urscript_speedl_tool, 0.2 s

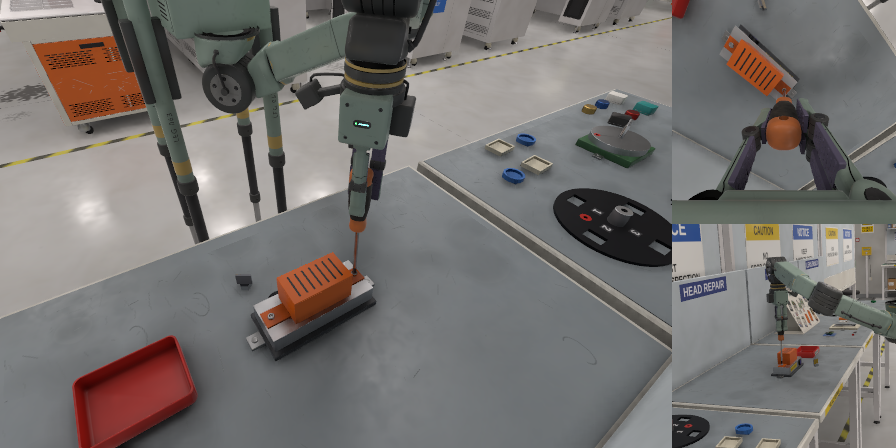R 45 285 374, 0 100 0, 28 0 96, 31. Base. Camera 499, 3 67 74, 100 -4 0

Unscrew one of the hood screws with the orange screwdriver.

speedl(in_tool([-0.003, -0.006, 0.000, 0.00, 0.00, -2.16]), a=5)
rq_move(255)
set_base([0.000, 0.000, 0.00])
